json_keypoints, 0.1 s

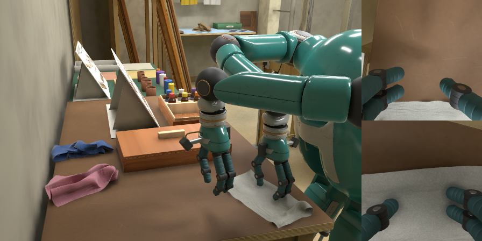R 341 139 19, 0 1 -100, -25 97 1, 54, tips 0 -35 145, 12 35 147, -12 36 147. L 518 188 87, -5 2 -100, 20 -98 -3, 40, tips 0 29 145, 12 -28 146, -12 -28 146. Base. Camera 784 855 502, -25 -90 -34, -96 27 0
{"right": {"points": [340.7, 137.7, 138.9, 350.1, 102.8, 18.7, 331.7, 174.3, 19.1], "thumb": [0.0, -35.2, 145.2], "index": [11.5, 35.5, 146.9], "middle": [-11.5, 35.8, 146.9]}, "left": {"points": [523.7, 185.0, 206.8, 524.0, 158.2, 86.1, 512.2, 216.8, 87.9], "thumb": [0.0, 29.2, 145.3], "index": [11.5, -27.6, 146.5], "middle": [-11.5, -27.7, 146.4]}, "base": [0.0, 0.0, 0.000]}

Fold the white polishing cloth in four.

{"right": {"points": [339.8, 137.8, 145.9, 351.8, 94.6, 25.7, 330.1, 182.5, 26.1], "thumb": [0.0, -43.1, 145.1], "index": [11.5, 43.5, 146.9], "middle": [-11.5, 42.8, 146.9]}, "left": {"points": [523.7, 185.0, 207.0, 524.0, 158.4, 86.3, 512.2, 216.7, 88.0], "thumb": [0.0, 29.1, 145.3], "index": [11.5, -27.5, 146.5], "middle": [-11.5, -27.5, 146.4]}, "base": [0.2, -0.1, 0.000]}
